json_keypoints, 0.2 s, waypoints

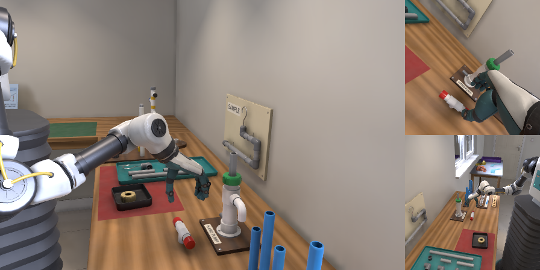R 393 -367 942, 0 1 -100, 97 -25 0, 63, tips 15 8 124, 21 86 125, 4 85 125, -13 86 122, -28 88 109. Base. Camera -86 -952 1313, 65 71 -26, 74 -67 3
{"arm": {"points": [392.9, -367.7, 1061.9, 353.0, -356.8, 942.0, 432.9, -377.2, 941.9], "thumb": [14.9, 8.1, 124.3], "index": [20.6, 85.7, 125.2], "middle": [3.7, 85.5, 125.2], "ring": [-12.7, 85.7, 122.0], "little": [-27.9, 87.9, 109.3]}, "base": [0.0, 0.0, 0.000]}

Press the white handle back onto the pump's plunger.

{"arm": {"points": [391.4, -367.1, 1036.7, 351.5, -355.0, 916.8, 431.3, -378.0, 916.6], "thumb": [15.0, 8.2, 124.4], "index": [20.7, 86.3, 125.0], "middle": [3.9, 85.7, 125.7], "ring": [-12.7, 85.9, 122.0], "little": [-27.8, 87.9, 109.3]}, "base": [-0.1, 0.1, 0.000]}
